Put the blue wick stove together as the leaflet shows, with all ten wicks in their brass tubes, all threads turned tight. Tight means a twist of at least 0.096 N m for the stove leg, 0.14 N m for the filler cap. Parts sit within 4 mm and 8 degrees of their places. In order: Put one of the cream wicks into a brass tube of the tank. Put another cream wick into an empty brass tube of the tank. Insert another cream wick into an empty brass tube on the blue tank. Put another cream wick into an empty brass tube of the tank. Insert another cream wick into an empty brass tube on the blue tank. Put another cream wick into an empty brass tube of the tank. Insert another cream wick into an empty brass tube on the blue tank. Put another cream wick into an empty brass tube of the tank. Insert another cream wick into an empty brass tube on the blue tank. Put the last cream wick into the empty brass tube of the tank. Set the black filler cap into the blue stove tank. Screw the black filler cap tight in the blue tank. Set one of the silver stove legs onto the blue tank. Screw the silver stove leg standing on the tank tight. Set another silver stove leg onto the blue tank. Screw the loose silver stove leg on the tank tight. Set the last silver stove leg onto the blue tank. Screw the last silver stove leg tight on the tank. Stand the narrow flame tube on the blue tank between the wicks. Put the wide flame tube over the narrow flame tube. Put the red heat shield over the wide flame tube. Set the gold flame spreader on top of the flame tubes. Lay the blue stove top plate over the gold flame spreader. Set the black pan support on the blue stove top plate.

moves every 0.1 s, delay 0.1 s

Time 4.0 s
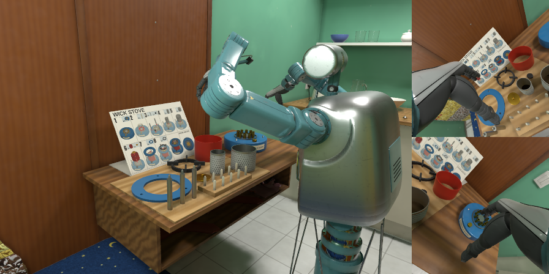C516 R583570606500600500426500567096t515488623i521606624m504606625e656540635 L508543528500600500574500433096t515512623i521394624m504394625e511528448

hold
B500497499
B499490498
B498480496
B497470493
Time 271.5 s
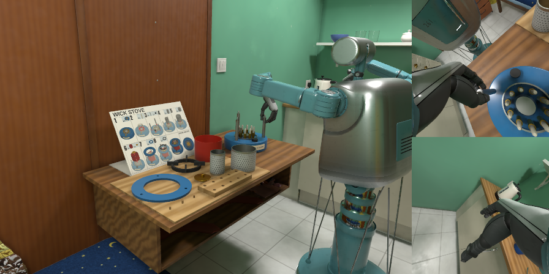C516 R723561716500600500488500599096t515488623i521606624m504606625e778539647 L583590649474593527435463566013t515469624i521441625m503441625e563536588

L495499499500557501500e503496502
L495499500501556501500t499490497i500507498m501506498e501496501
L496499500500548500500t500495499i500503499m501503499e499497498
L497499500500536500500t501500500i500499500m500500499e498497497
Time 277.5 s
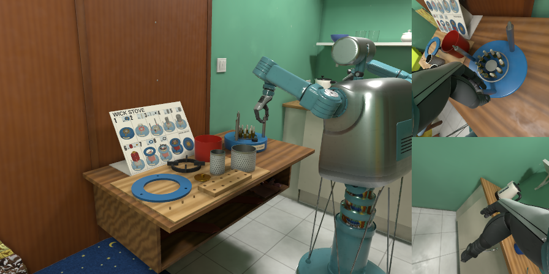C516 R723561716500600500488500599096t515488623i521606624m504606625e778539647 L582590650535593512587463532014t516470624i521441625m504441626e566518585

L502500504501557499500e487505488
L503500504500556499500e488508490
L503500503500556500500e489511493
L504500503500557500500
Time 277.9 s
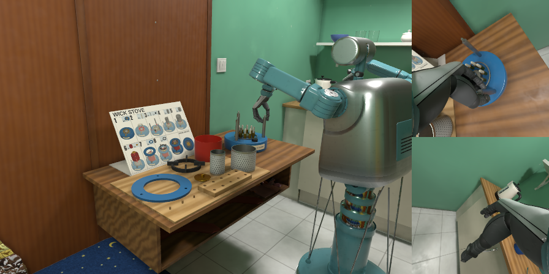C516 R723561716500600500488500599096t515488623i521606624m504606625e778539647 L583590651533593482582462457014t516470624i521441625m504440625e562520581

L504499501500557499500e491511494
L504500500500556499500e493511496
L505500500500556500500
L504500499500557500500t499491498i500506498m501505498
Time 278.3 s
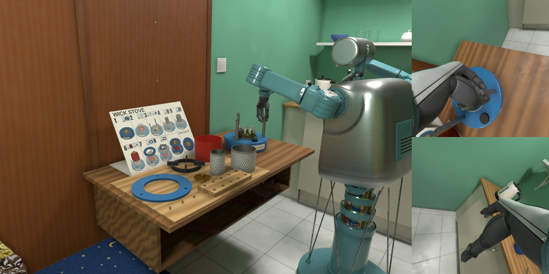C516 R723561716500600500488500599096t515488623i521606624m504606625e778539647 L584590651510593464524462410014t516470624i521441625m504440625e558525579

L504500498500557499500
L504500497500557499500e501513507
L503500497500557500500
L502500496499557501500
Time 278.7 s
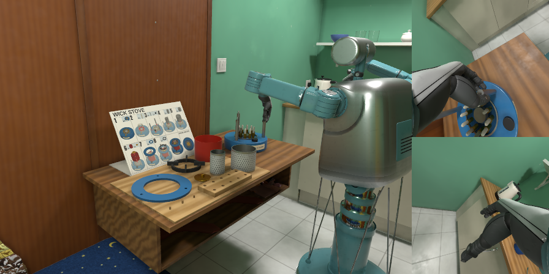C516 R723561716500600500488500599096t515488623i521606624m504606625e778539647 L584590650480593469450463422014t516470624i521441625m504441625e557532580

L501500496499557500500t499490497
L501500495500557500500t499489497i500506498m500506498e507507510
L500500495500557500500e508503510
L499500496500557501500e509502511
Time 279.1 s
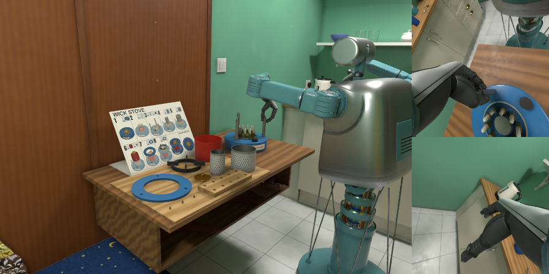C516 R723561716500600500488500599096t515488623i521606624m504606625e778539647 L584590650464593494408463484014t516469624i521441625m504441625e559537585

L498500497500557501500i499506498m501506497e509502511
L497500497500557501500
L496500498500556501500
L496500499500556501500t498491497i500505498e505498505
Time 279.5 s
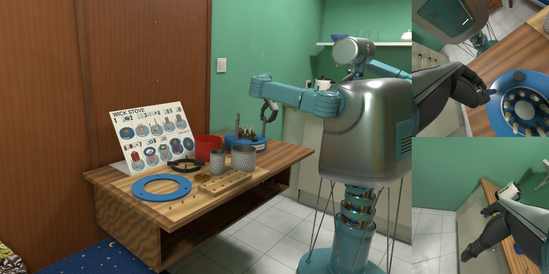C516 R723561716500600500488500599096t515488623i521606624m504606625e778539647 L584590649471593524427463557014t516469624i521442625m504441625e563538588

L496500499500557501500t498490497e503497503
L495499500500555501500t499492498i500504499m500505498e501496500
L496499501500545500500t500497500i499501500m500502500e500497500
L498499501500533500500t500501500i499499500m500499500e499497498
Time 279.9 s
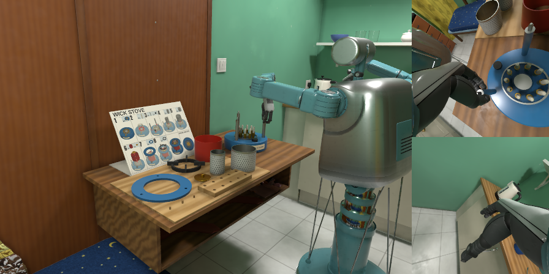C516 R723561716500600500488500599096t515488623i521606624m504606625e778539647 L583590649497593537492463592014t516470624i522442625m504441625e564538589

L499500500500518500500i500499500m500499500
Lt500502500i500498500m500498500
Lt500502500i500498500m500497500
Lt500506500i500493500m500492500
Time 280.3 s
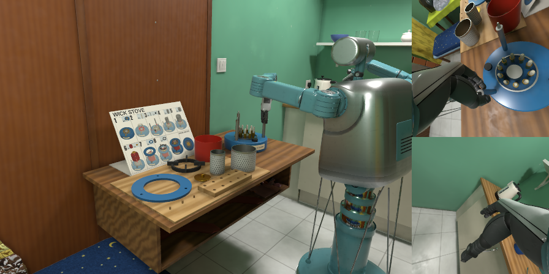C516 R723561716500600500488500599096t515488623i521606624m504606625e778539647 L583590649509593536521463591017t516471624i521440625m504439626e563537589

Lt499507500i500491500m500491500
Lt499504500
hold
L500500500500498500500
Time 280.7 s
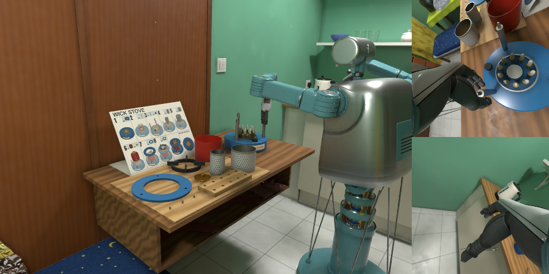C516 R723561716500600500488500599096t515488623i521606624m504606625e778539647 L583590649509593536521463591032t516478624i521431625m504430626e563537589

L501500500500489500500
L502500500500477500500
L503500500500463500500
L504500500500452500500e500501500
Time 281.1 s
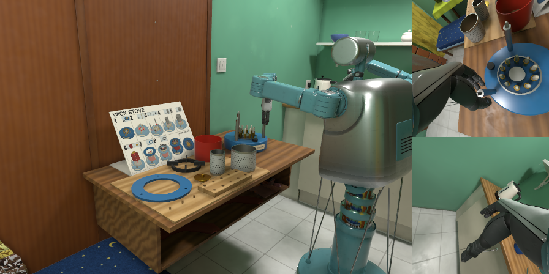C516 R723561716500600500488500599096t515488623i521606624m504606625e778539647 L583590649502593537505463593033t515478624i521430625m504429626e564538589

L504500501500447500500e499499499
L504500501500446501500e498499498
L504500502500446500500e496500496
L503500502500445500500e494500493
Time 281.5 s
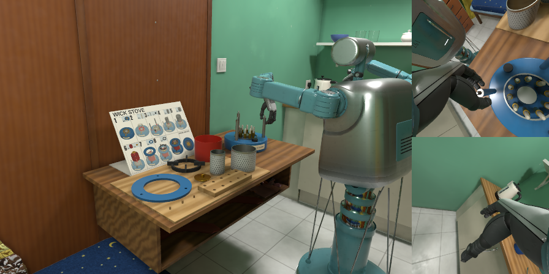C516 R723561716500600500488500599096t515488623i521606624m504606625e778539647 L584590649476593529442462572033t515478624i521430625m504429626e563538589

L502500503500445500500
L502500504500446500500
L501500504500446500500e492495489
L500500504500446500500e492492488
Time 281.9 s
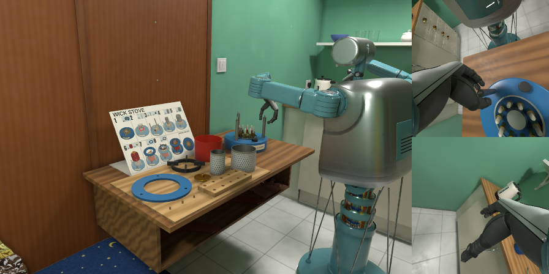C516 R723561716500600500488500599096t515488623i521606624m504606625e778539647 L584590650462593503408462508033t515478624i521430625m504429626e561538586

L499500504500446499500e493490489
L499500504500446499500
L498500503500445500500
L497500503500445500500t500496500i500501501m500504500e496487490
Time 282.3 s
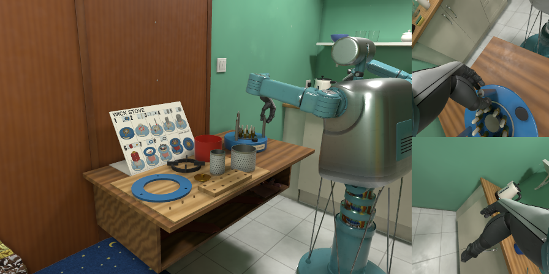C516 R723561716500600500488500599096t515488623i521606624m504606625e778539647 L584590650472593475430462440033t515478624i521430625m504429626e558534582

L497500502500446500500t500494500i500504501m500506500
L497499501500448500500t500494500i500505500m500506500
L497500501501456500500t500495500i500507500m500506500e502486497
L497500501501468500500t500495500i500507500m500506500
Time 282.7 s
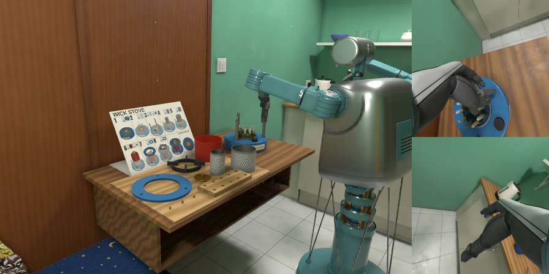C516 R723561716500600500488500599096t515488623i521606624m504606625e778539647 L584590651497592462493462408024t515473624i521433626m504435626e557529579

L499500500500483500500t500496500i500506500m500506500
L500500500500494500500t500501500i500507500m500506500
Li500502499m500506499
Lt501493498i500504498m500502498
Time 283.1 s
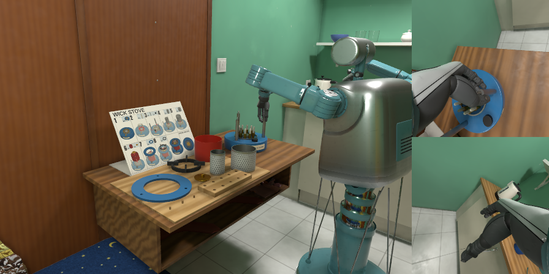C516 R723561716500600500488500599096t515488623i521606624m504606625e778539647 L584590651508593464521463410016t515471625i521440626m504441626e558526579

Lt501486497i500506498m501502498
Lt501485496i499507498m501503498
Lt501489497i499506498
hold
L501500501499506500500
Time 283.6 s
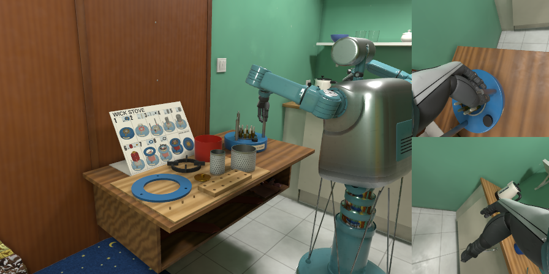C516 R723561716500600500488500599096t515488623i521606624m504606625e778539647 L584590651508593464521463410014t515469624i521441626m504441626e558526579

L502500500499516500500
L503500500500530499500t501489497i500507498m500505498
L504500499500543499500t501488497
L505500498500551500500t501487496i499508497e500512505
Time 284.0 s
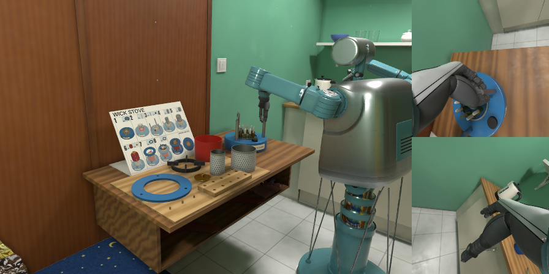C516 R723561716500600500488500599096t515488623i521606624m504606625e778539647 L584590651500593463500463407014t515469624i521441625m504441626e557528579

L504500498499554500500e503511508
L504500497499555500500e504512509
L503500496500555500500e505511511
L502500496500554500500t501486496
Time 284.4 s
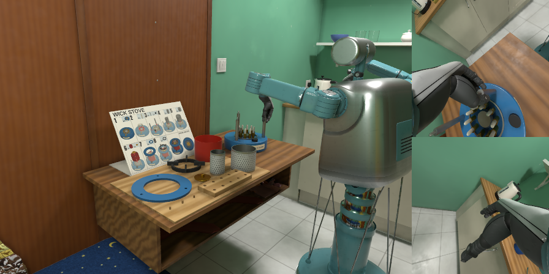C516 R723561716500600500488500599096t515488623i521606624m504606625e778539647 L584590650474593473435463434013t515469624i521441625m503441626e558534581

L501500496500554500500
L500500496499554501500m501505497
L499500496499555501500e510502512
L498499496500555501500e508500509
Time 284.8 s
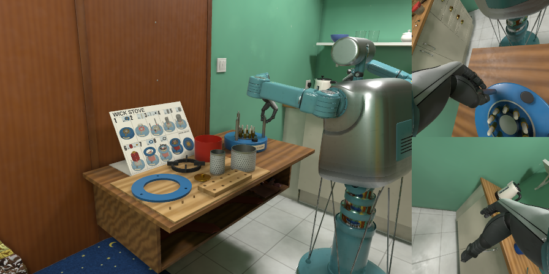C516 R723561716500600500488500599096t515488623i521606624m504606625e778539647 L584590650463593500407463499013t516469624i521441625m504441626e560538586

L497499497500554501500e507500507
L497500497500554501500
L496500498500554501500
L496500499500554501500e503498502
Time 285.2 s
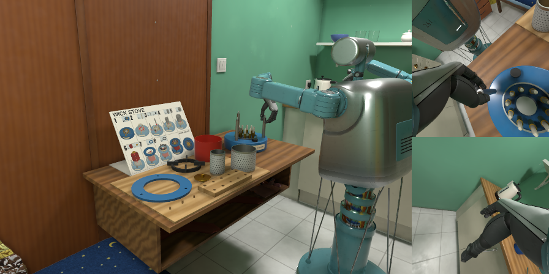C516 R723561716500600500488500599096t515488623i521606624m504606625e778539647 L584590649474593527435463566013t516469624i521441625m504441625e563539589

L495500500500554501500t497487496i500509497e502495501
L495500500500548500500e500495499
L496500501500538500500
L497500501500524501500t493488496m501504499
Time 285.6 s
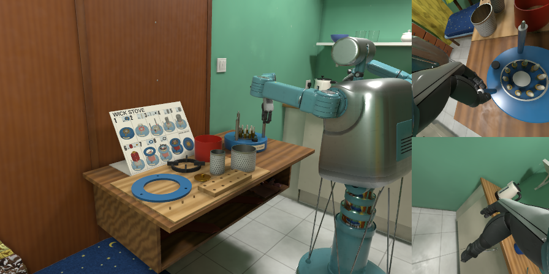C516 R723561716500600500488500599096t515488623i521606624m504606625e778539647 L583590649500593537498463593012t520468624i521440625m504442625e564538589

L498500500501511501500
Lt491489496
hold
hold
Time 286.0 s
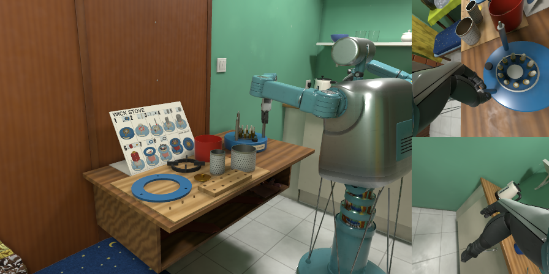C516 R723561716500600500488500599096t515488623i521606624m504606625e778539647 L583590649508593536519463591011t521467624i521441625m504442625e563537589

L500500501t495494498i500504499m500502499
Lt500499500i500499500m500499500
Lt500501500
Lt500502500i500498500m500498500
Lt499502500i500498500m500498500
Lt499503500i500497500m500497500
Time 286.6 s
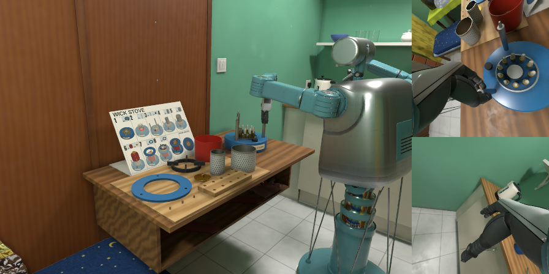C516 R723561716500600500488500599096t515488623i521606624m504606625e778539647 L583590649508593537519462591015t521469624i521438625m503440625e563537589

Lt498508500i500491500m500489500
Lt496507500
Lm501493500
Lt497502500
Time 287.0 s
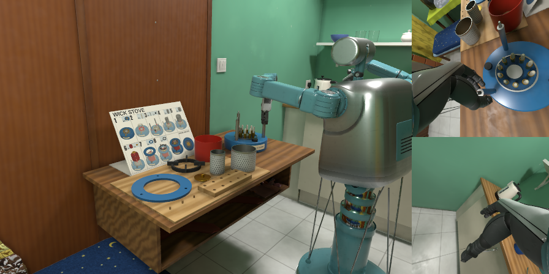C516 R723561716500600500488500599096t515488623i521606624m504606625e778539647 L583590650508593537519462591031t518476624i521430625m503430625e563537589

hold
Lt498500500
L500500500499494501500t499500500
L502500500498483503500
L504500500497469505500
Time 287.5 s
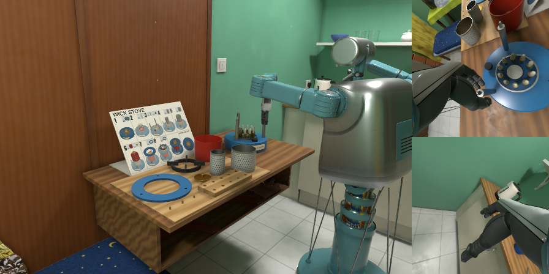C516 R723561716500600500488500599096t515488623i521606624m504606625e778539647 L583590650506593537516463591033t515477624i521429625m504430625e564537589

L505500501495456507500e514499512
L505500502493448507500e518500516
L504500504492446506500e519503516
L503500504490446505500e519506515
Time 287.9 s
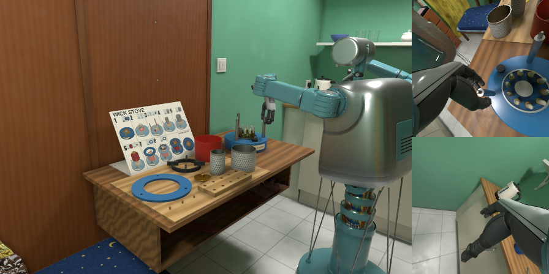C516 R723561716500600500488500599096t515488623i521606624m504606625e778539647 L583590649479594525465468588033t515477624i521429625m504429625e569537594

L502500505489446503500e518507512
L500501506490446501500e513509510
L499500505490446499500e506509504
L497500504490446497500e497509499
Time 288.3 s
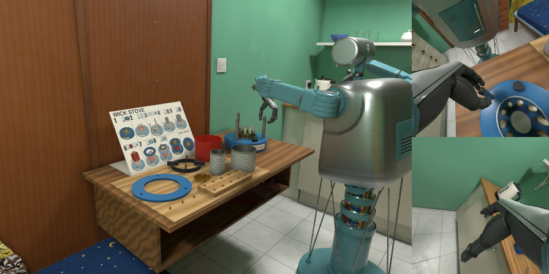C516 R723561716500600500488500599096t515488623i521606624m504606625e778539647 L584590650469594488412476540033t515477624i521429625m504429625e577540600

L496500504491446495500e483508491
L495501503492447493500e468508477
L494501502493447492500e458507466
L493501500495447491500e452507453
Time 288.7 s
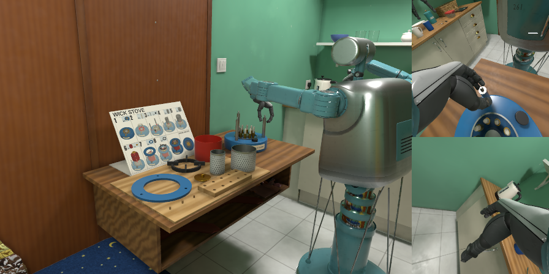C516 R723561716500600500488500599096t515488623i521606624m504606625e778539647 L584590651498591459407483468033t515477624i521429625m504429625e570544596

L494500498497447490500e451506442
L494500496499447489500e455503434
L495501495501447488500e463500432
L497500495503451490500e474495439
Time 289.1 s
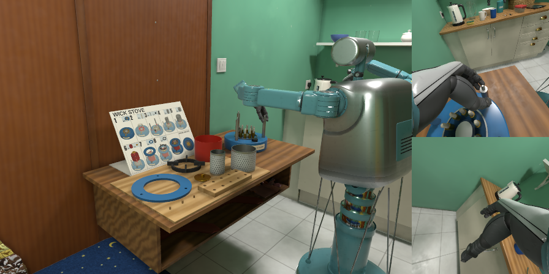C516 R723561716500600500488500599096t515488623i521606624m504606625e778539647 L583591651540586469455490411033t515477624i521429625m504429625e551546574

L498500494504459492500e484488451
L500500494505464494500
L500501496504468495500t500495500i500505500m500505500
L501499496504475495500
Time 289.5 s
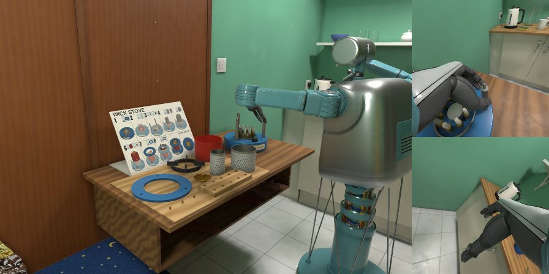C516 R723561716500600500488500599096t515488623i521606624m504606625e778539647 L582591650558581506516497401033t515477624i521429625m504429625e543541553

L501500496504480496500i500505500m500505500
L501500498503486497500t500496500i500506500m500505500
Lt500496500i500505500m500505500
Li500506500m500505500
